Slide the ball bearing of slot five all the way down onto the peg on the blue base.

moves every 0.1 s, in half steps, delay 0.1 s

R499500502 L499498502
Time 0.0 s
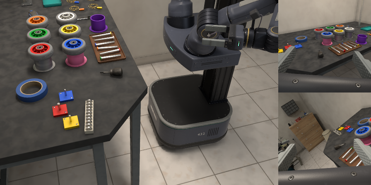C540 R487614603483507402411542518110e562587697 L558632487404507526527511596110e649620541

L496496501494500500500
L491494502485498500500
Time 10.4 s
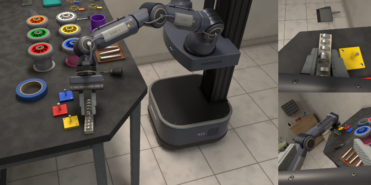C540 R486614603483507402411542518110e562587697 L458680434507571430400500490025e515633525

L500506508
L500514515
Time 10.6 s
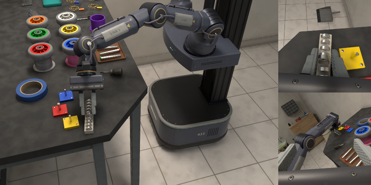C540 R487614603483507402411542518110e562587697 L458680434507571430400500490025e515633525

L500512515
L502506509
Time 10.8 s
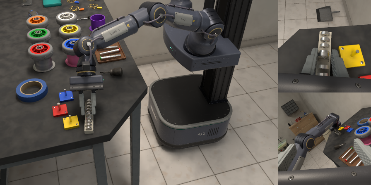C540 R486614603483507402411542518110e562587697 L458682436507571430400500490025e515632526

hold
L503500503
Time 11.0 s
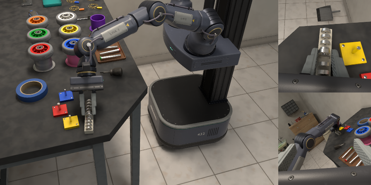C540 R486614603483507402411542518110e562587697 L458683436507571429400500490025e514632527

hold
hold
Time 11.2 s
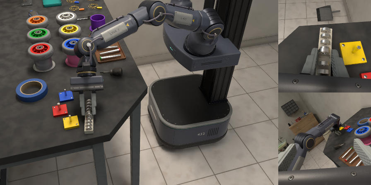C540 R486614603483507402411542518110e562587697 L458683437507571429400500490025e514632527

L502498501500500500495
hold
hold
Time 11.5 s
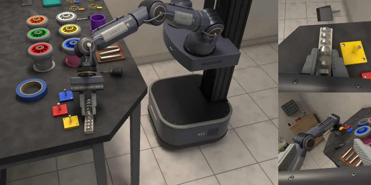C540 R486614603483507402411542518110e562587697 L458683437507571429400500490025e514632527

hold
L502498501500500500495
